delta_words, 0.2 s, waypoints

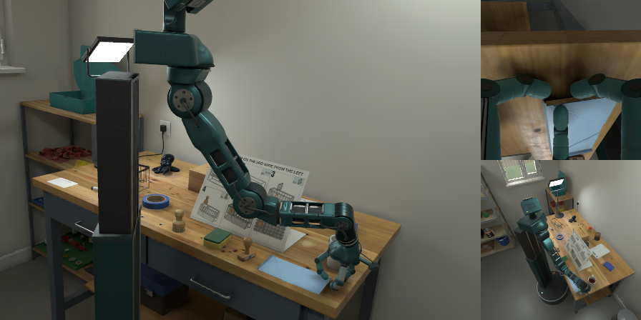R 330 701 1106, -23 97 2, -87 -19 -45, 27, tips 0 -22 136, 19 11 137, -19 11 136. Base. Camera 704, 2 28 96, 100 -7 0

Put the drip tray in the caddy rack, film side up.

R down 2 close 14t500508500i492495500m505497501 B501500500
